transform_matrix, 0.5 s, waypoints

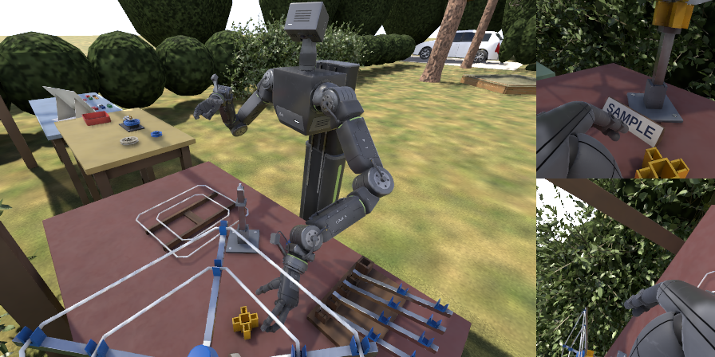R 457 -27 401, 13 99 10, 92 -8 -38, 81, tips 13 -11 103, 20 89 104, 5 90 105, -8 34 56, -18 33 50. L 550 533 63, 69 -22 -69, -30 -95 1, 79, tips 13 6 105, 20 -85 106, 5 -85 105, -9 -34 55, -18 -33 50. Base. Camera 719 837 641, -44 -74 -52, -86 50 1
right matrix: 0.367 0.921 0.130 0.457 -0.145 -0.081 0.986 -0.027 0.919 -0.380 0.104 0.401; gripper: 0.081; thumb: 0.013 -0.011 0.103; index: 0.020 0.089 0.104; middle: 0.005 0.090 0.105; ring: -0.008 0.034 0.056; little: -0.018 0.033 0.050
left matrix: 0.664 -0.297 0.686 0.550 -0.201 -0.955 -0.219 0.533 0.720 0.008 -0.694 0.063; gripper: 0.079; thumb: 0.013 0.006 0.105; index: 0.020 -0.085 0.106; middle: 0.005 -0.085 0.105; ring: -0.009 -0.034 0.055; little: -0.018 -0.033 0.050
base: 0.000 0.000 0.000

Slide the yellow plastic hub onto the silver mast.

right matrix: 0.366 0.922 0.130 0.457 -0.146 -0.081 0.986 -0.027 0.919 -0.380 0.105 0.401; thumb: 0.013 -0.010 0.103
left matrix: 0.662 -0.305 0.684 0.589 -0.212 -0.952 -0.220 0.519 0.719 0.000 -0.695 0.025; gripper: 0.078; index: 0.020 -0.084 0.106; middle: 0.005 -0.084 0.106
